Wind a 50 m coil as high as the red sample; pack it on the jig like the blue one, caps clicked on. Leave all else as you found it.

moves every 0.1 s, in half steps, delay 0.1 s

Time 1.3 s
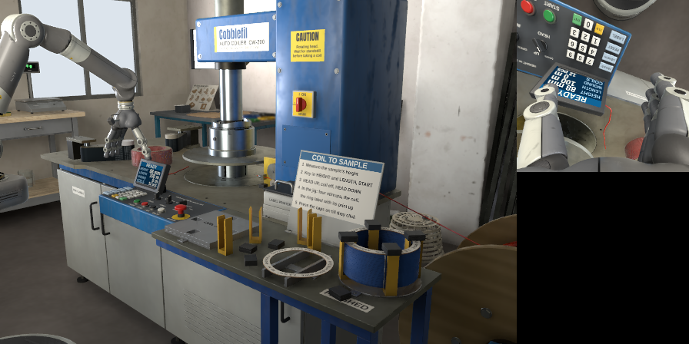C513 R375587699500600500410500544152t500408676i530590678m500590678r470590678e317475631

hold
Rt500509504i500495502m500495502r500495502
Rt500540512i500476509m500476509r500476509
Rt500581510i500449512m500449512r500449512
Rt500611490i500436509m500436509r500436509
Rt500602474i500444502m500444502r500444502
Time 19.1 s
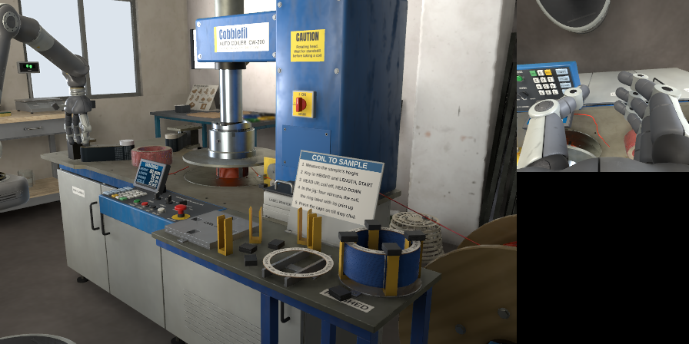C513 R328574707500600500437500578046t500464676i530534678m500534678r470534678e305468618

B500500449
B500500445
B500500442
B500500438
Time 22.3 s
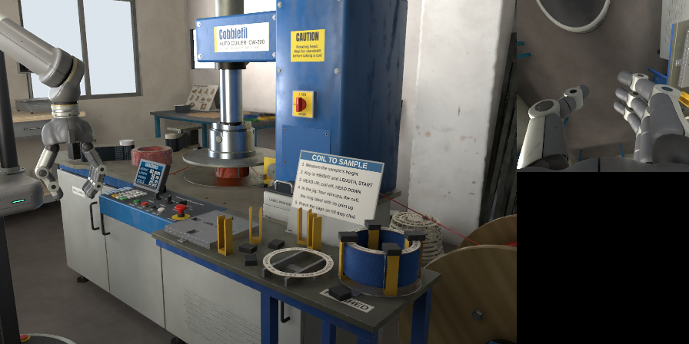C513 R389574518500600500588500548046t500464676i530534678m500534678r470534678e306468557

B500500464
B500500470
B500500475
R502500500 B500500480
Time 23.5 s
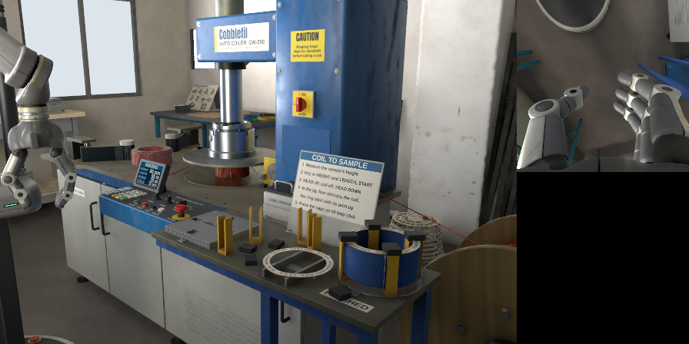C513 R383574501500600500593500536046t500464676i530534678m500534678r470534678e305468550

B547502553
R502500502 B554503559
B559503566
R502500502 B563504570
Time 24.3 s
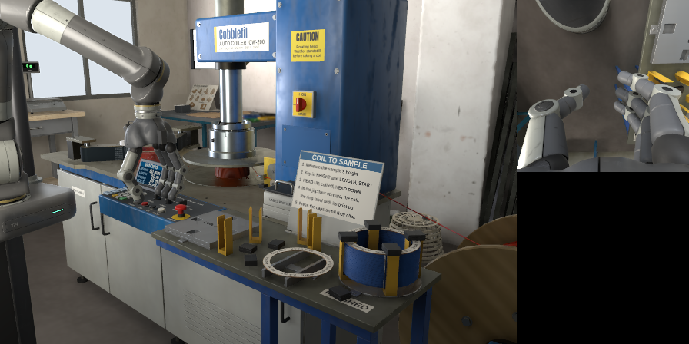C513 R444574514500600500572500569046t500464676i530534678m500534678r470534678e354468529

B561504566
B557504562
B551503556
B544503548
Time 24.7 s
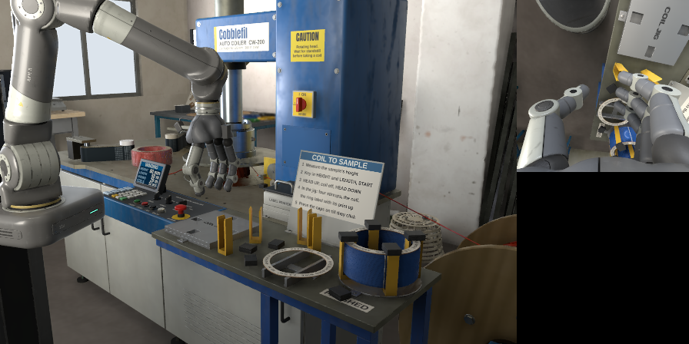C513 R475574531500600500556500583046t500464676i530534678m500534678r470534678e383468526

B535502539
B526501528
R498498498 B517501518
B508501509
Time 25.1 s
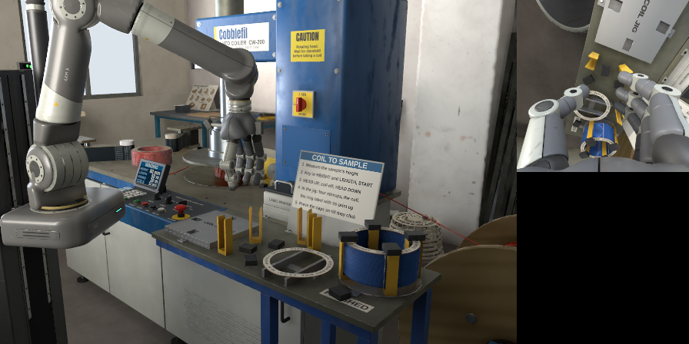C513 R491574544499600500545500589046t500464676i530534678m500534678r470534678e401468527

R498500498
hold
R500500498
hold
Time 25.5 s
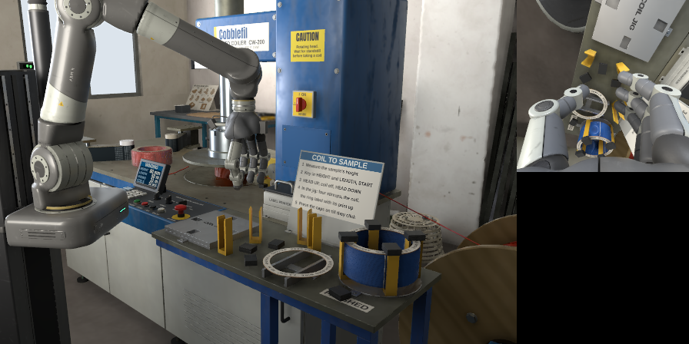C513 R493574544500600500544500590046t500464676i530534678m500534678r470534678e403468527

hold
hold
hold
B500500500
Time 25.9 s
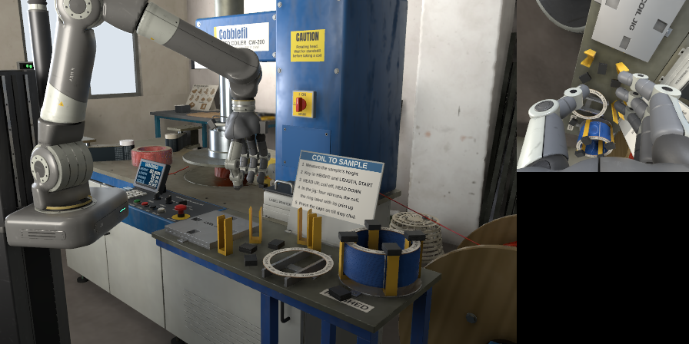C513 R493574545500600500543500590046t500464676i530534678m500534678r470534678e403468527

hold
hold
hold
hold
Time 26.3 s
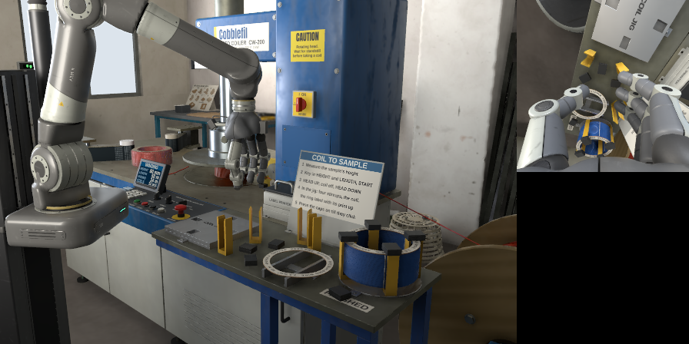C513 R493574545500600500543500590046t500464676i530534678m500534678r470534678e403468527

hold
hold
hold
hold
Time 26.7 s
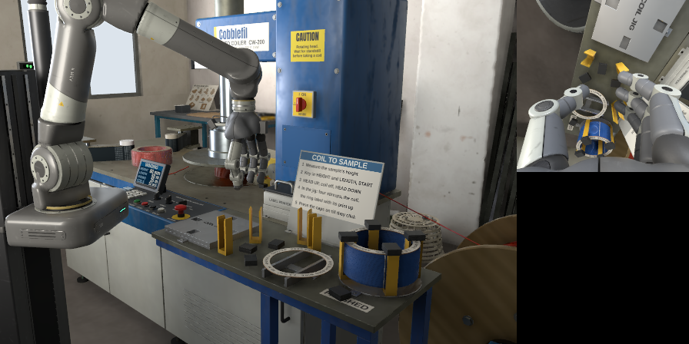C513 R493574545500600500543500590046t500464676i530534678m500534678r470534678e403468527

hold
hold
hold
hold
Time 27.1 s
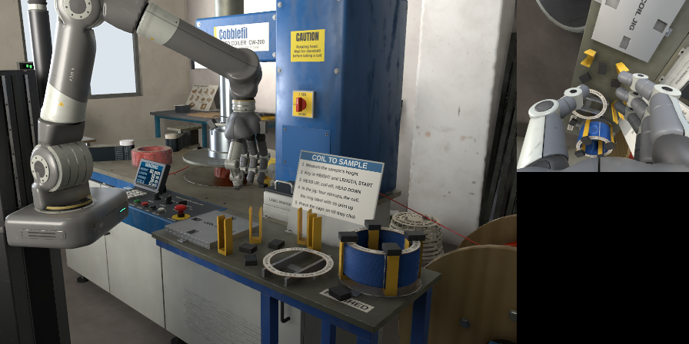C513 R493574545500600500543500590046t500464676i530534678m500534678r470534678e403468527

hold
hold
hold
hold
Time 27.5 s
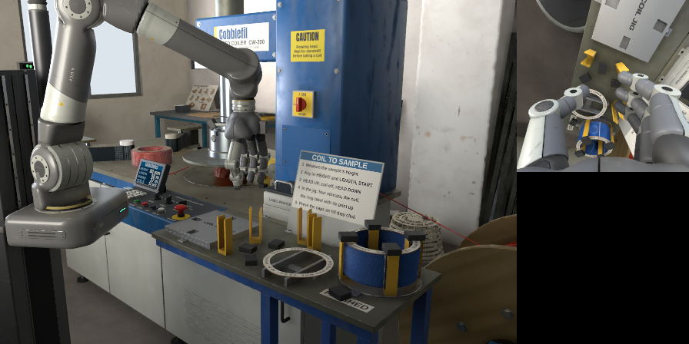C513 R493574545500600500543500590046t500464676i530534678m500534678r470534678e403468527

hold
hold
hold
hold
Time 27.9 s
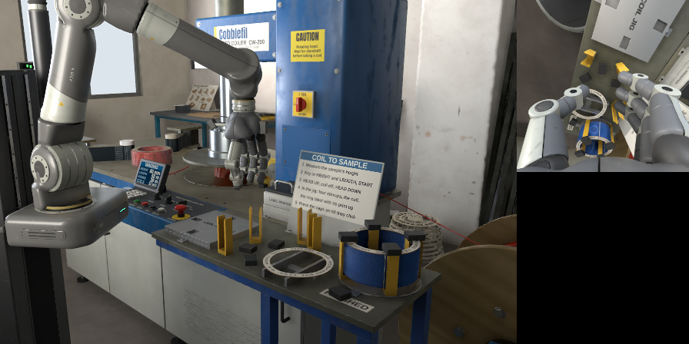C513 R493574545500600500543500590046t500464676i530534678m500534678r470534678e403468527

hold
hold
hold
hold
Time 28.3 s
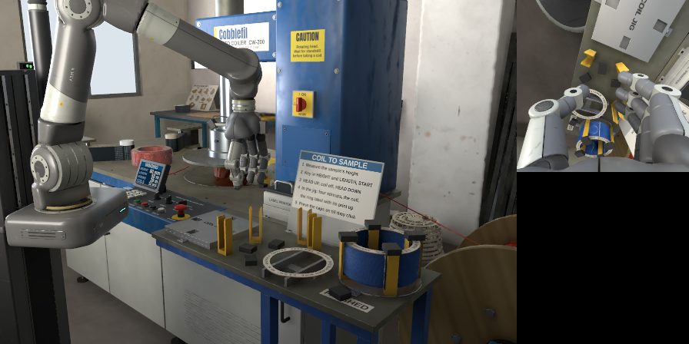C513 R493574545500600500543500590046t500464676i530534678m500534678r470534678e403468527

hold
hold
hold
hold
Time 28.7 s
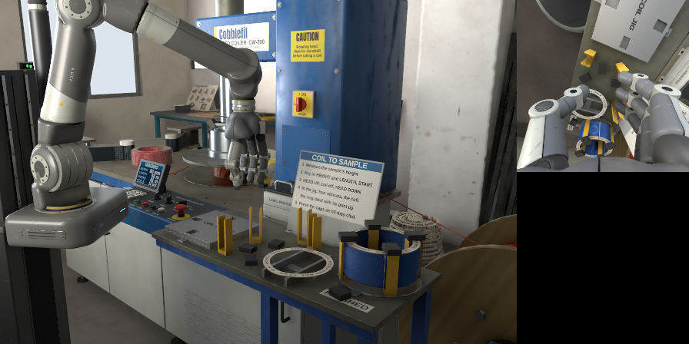C513 R493574545500600500543500590046t500464676i530534678m500534678r470534678e403468527

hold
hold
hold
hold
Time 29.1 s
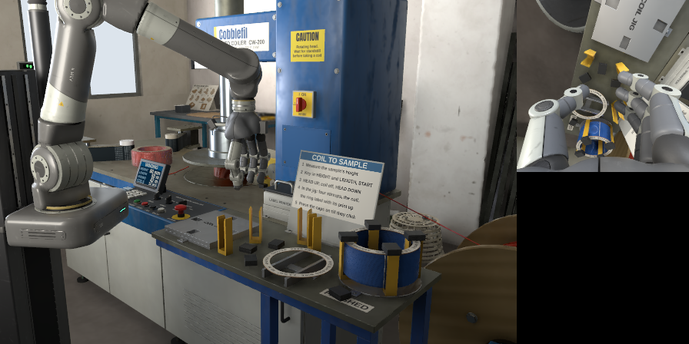C513 R493574545500600500543500590046t500464676i530534678m500534678r470534678e403468527

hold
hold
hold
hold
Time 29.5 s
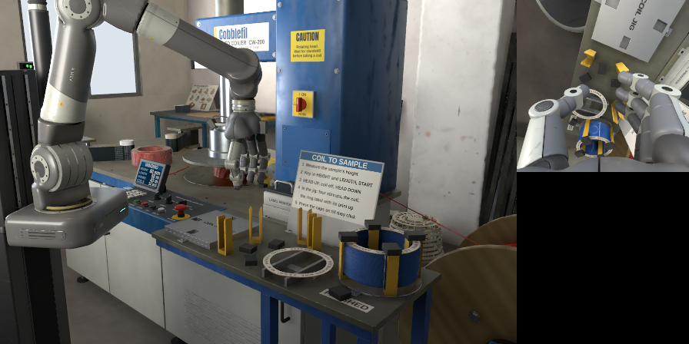C513 R493574545500600500543500590046t500464676i530534678m500534678r470534678e403468527

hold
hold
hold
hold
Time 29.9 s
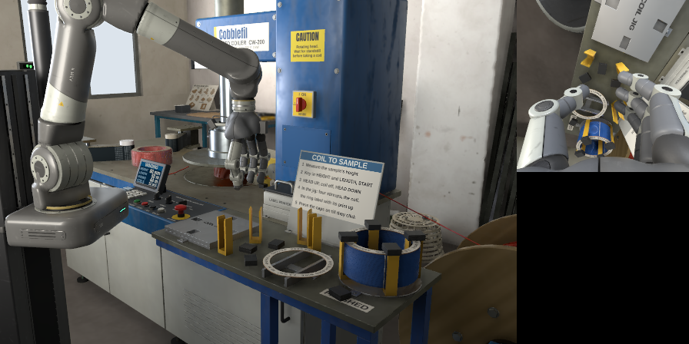C513 R493574545500600500543500590046t500464676i530534678m500534678r470534678e403468527

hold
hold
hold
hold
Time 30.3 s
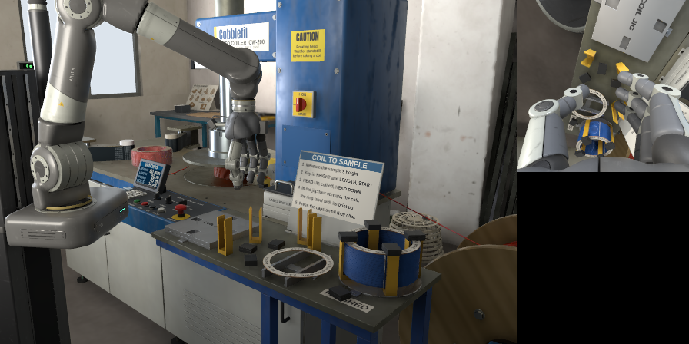C513 R493574545500600500543500590046t500464676i530534678m500534678r470534678e403468527

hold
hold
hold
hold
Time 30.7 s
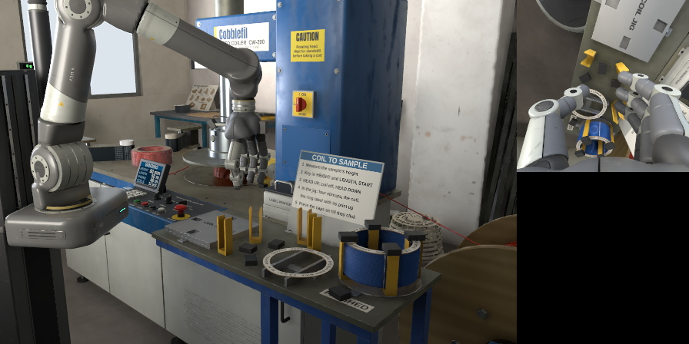C513 R493574545500600500543500590046t500464676i530534678m500534678r470534678e403468527

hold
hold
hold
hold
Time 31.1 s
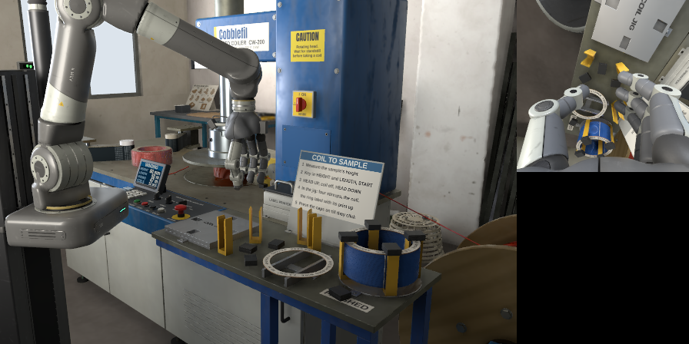C513 R493574545500600500543500590046t500464676i530534678m500534678r470534678e403468527

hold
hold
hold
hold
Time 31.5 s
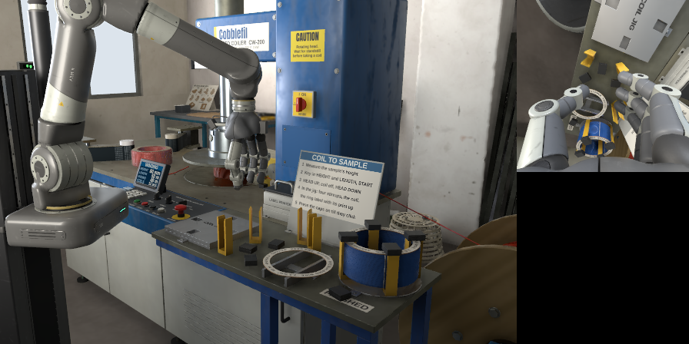C513 R493574545500600500543500590046t500464676i530534678m500534678r470534678e403468527

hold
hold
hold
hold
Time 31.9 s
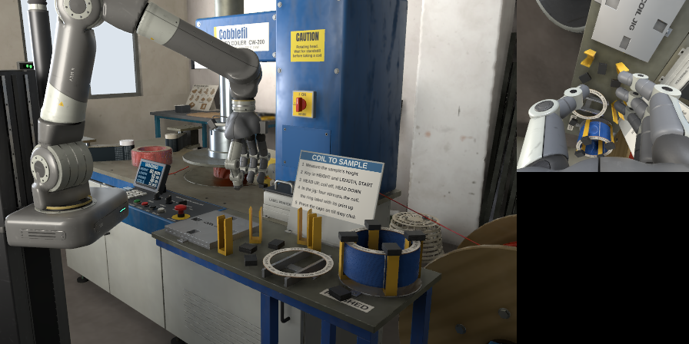C513 R493574545500600500543500590046t500464676i530534678m500534678r470534678e403468527

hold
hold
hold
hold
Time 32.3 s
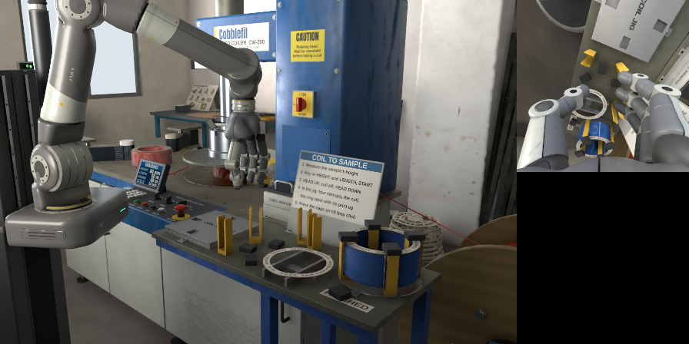C513 R493574545500600500543500590046t500464676i530534678m500534678r470534678e403468527

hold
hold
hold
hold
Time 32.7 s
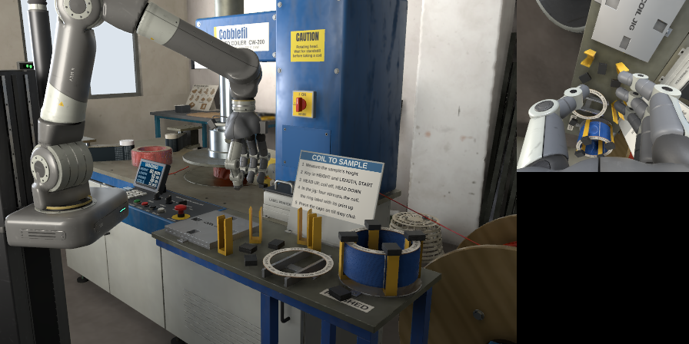C513 R493574545500600500543500590046t500464676i530534678m500534678r470534678e403468527

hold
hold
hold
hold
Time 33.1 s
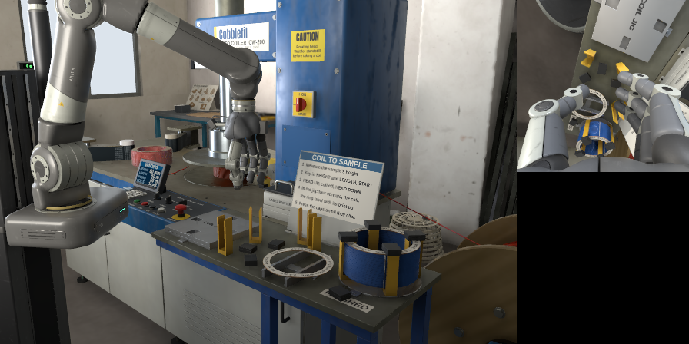C513 R493574545500600500543500590046t500464676i530534678m500534678r470534678e403468527

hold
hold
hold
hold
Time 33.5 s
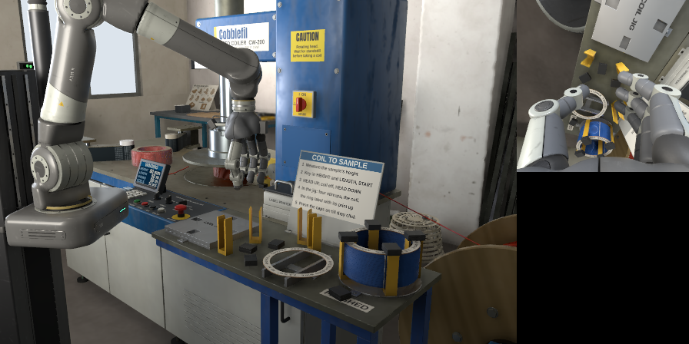C513 R493574545500600500543500590046t500464676i530534678m500534678r470534678e403468527

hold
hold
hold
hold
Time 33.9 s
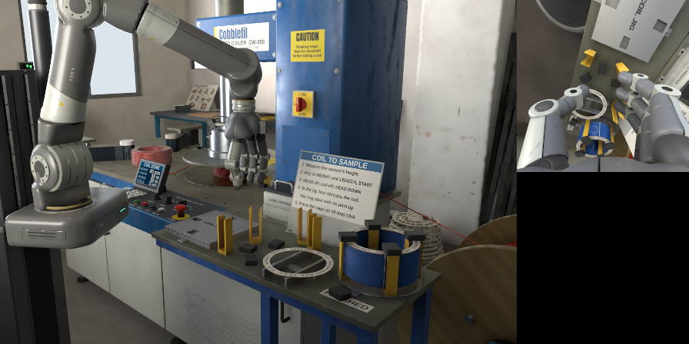C513 R493574545500600500543500590046t500464676i530534678m500534678r470534678e403468527

R510500501500492500500t500497500i500503500m500504500r500503500
R523500506500480500500t500492500i500508500m500508500r500508500
R539500510502464500500
R554500512502452500500
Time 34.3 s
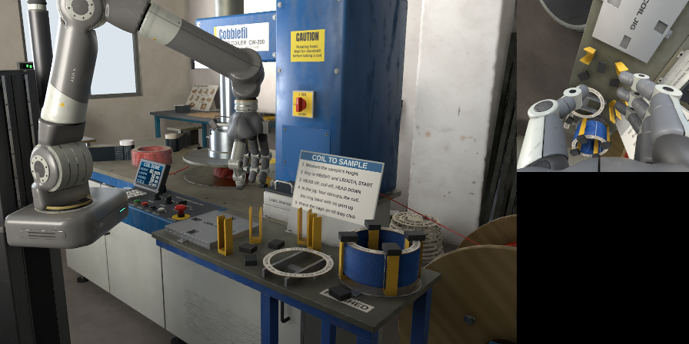C513 R495574545500600500537500593052t500461676i530537678m500537678r470537678e405469526

R562500514502446502500
R564500515502442502500
R564500515504442500500
R564500517504442498500
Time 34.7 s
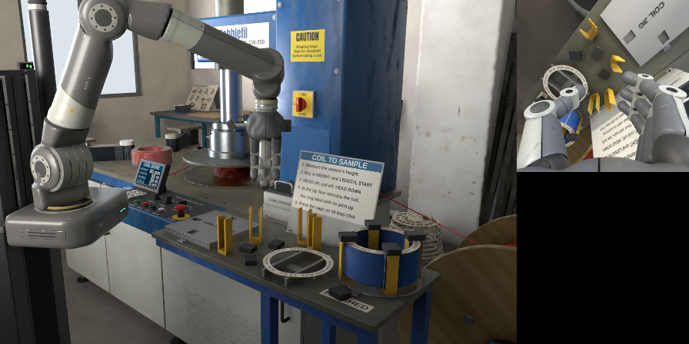C513 R508574548498600501496499600061t500457676i530541678m500541678r470541678e419475520

R564500515502442498500
R564502515502442500500
R564500515502442500500
R562504516502442500500
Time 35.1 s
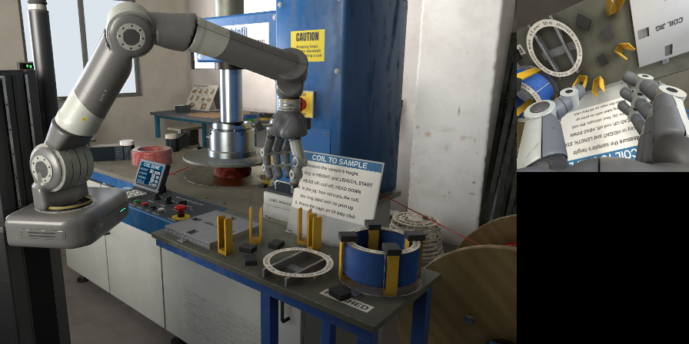C513 R523574552497600503453496588061t500456676i530541678m500541678r470541678e434484517

R550520513502444500500
R535540508502446500500
R517556504502454500500
R504562500502466500500
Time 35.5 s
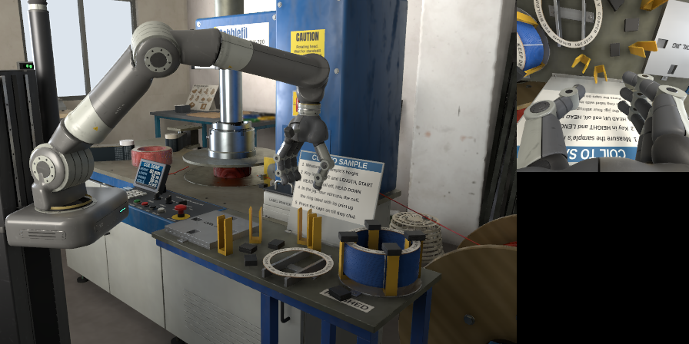C513 R534578555495600503420494559061t500456676i530541678m500541678r470541678e446494518

R500554498502482498500
R500538500500494498500
R498518500
hold
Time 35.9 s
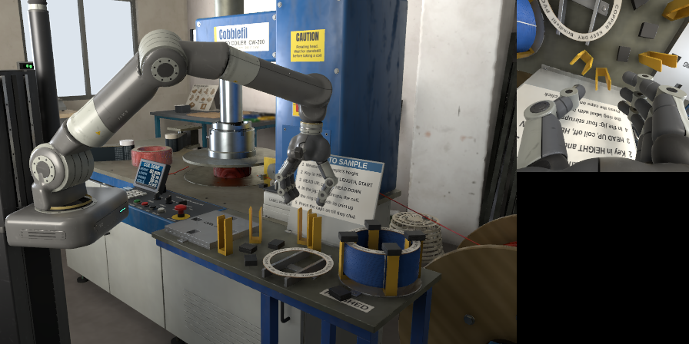C513 R534590555495600502411494545061t500456676i530541678m500541678r470541678e450498516

hold
hold
R500508500t500504500i500496500m500496500r500496500
R500516502t500512500i500488500m500488500r500488500
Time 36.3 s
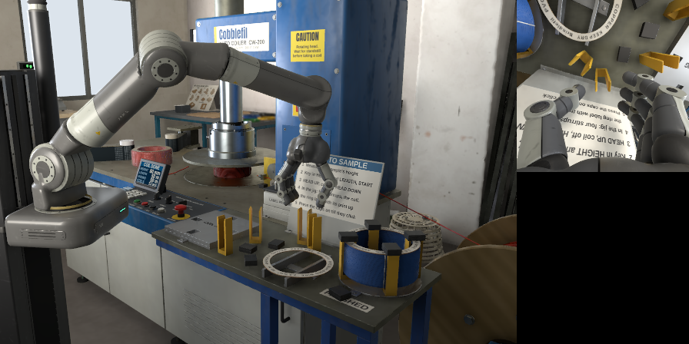C513 R534591555495600502411494545061t500456676i530541678m500541678r470541678e450498516

R500526502502498500500t500512500
R500532502t500512500i500488500m500488500r500488500e511516489
R500528500t500502499i500499500m500499500r500499500
R500520500t500505499i500498500m500498500r500498500
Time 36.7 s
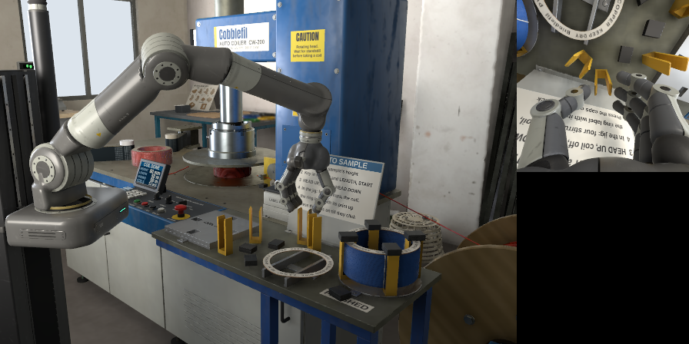C513 R534596555495600503411494544038t500467676i530530678m500529678r470530678e451500514

R500508500t500505500i500495500m500495500r500495500
R500502500t500504500i500495500m500495500r500495500
Rt500504500i500495500m500496500r500495500
Rt500503499i500500499m500499499r500500499
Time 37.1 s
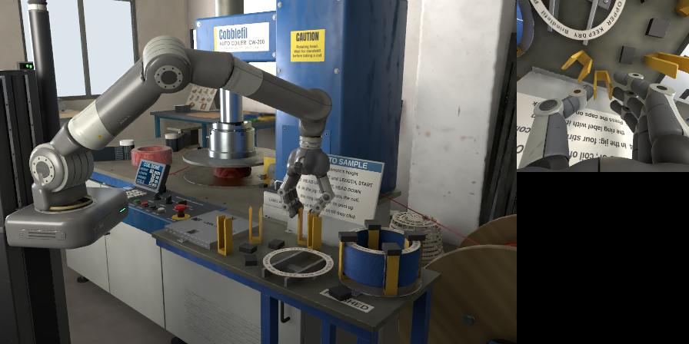C513 R534599555495600503411494544031t500472676i530525678m500526678r470525678e452501514

Rt500507498i500499499m500497499r500499499
Rt500510497i500497499m500495498r500497499
R500496500m500494498
R500484500t500509497i500496499m500491498r500496499
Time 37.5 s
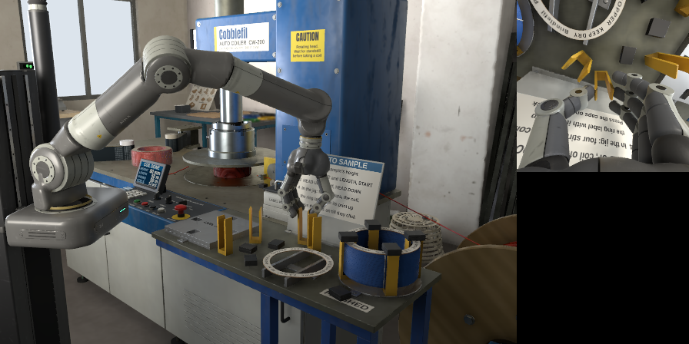C513 R534599555495600503411494544029t500475675i530523677m500527678r470523677e452501514

R500468500500502500500m500489498
R496454502500510500500t500507498
R489452507502518500500t500506498i500499500r500499500
R472470517504532498500t500505499
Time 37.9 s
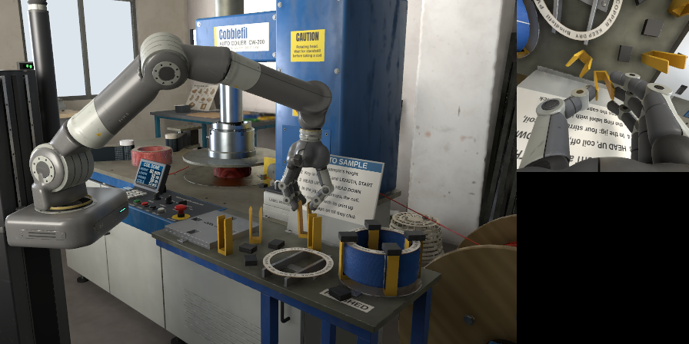C513 R534592555495600503412494547028t500476675i530520676m500528679r470520676e450499515

R453490529506544495500
R440498541505552493500t500504499i500501501m500490498r500501501
R432498545505556493500m500492498
R429498548507560493500t500504499
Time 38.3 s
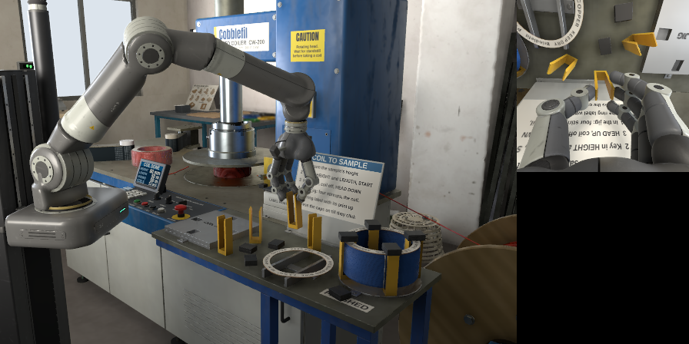C513 R525588562501600507431495572028t500475675i530519677m500527679r470519677e440489515

R431500548507560493500t500503499i500501500m500493498r500501500
R431500548507560493500
R429500548507560493500t500502499
R429498548507560493500t500502500
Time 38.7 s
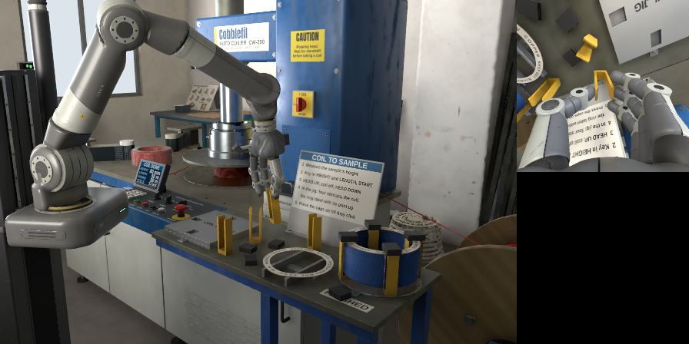C513 R510589572511599510470494595029t500475675i530521677m500527679r470521677e425477522

R431498548507560493500t500503499
R431500550507560493500t500504499m500492498
R431500550507560493500t500505499m500493498
R433500547507558493500
